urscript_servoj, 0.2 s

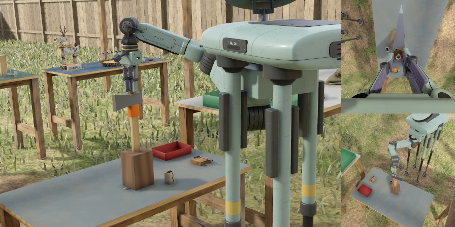R joints 13 110 -74 66 -78 111 -54, 769 221 424, 1 1 -100, 93 38 2, 21. Torso joints 617. Base. Camera -1097 818 784, 90 -37 -24, -39 -92 -4
servoj([0.2300, 1.9193, -1.2940, 1.1468, -1.3534, 1.9376, -0.9489])
rq_move(211)
set_torso([0.617])
set_base([0.000, 0.000, 0.0000])

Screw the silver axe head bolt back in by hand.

servoj([0.2261, 1.9267, -1.3068, 1.1360, -1.3408, 1.9399, -1.4725])
